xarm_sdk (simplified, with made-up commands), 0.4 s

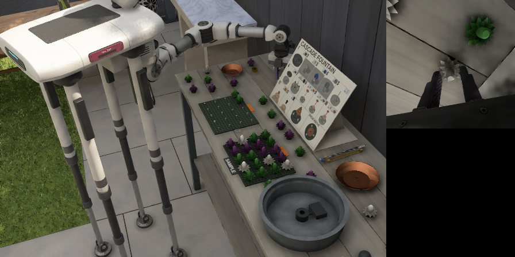R 794 -264 862, 0 -1 -100, 36 -93 1, 30. Base. Camera -568 -1480 1959, 45 66 -60, 78 -62 -10
arm.set_servo_cartesian([794.1, -263.9, 862.1, 179.7, 0.3, 20.9])
arm.set_gripper_position(234)
base.move(0.0, 0.0, 0.0)

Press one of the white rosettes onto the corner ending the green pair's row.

arm.set_gripper_position(2)
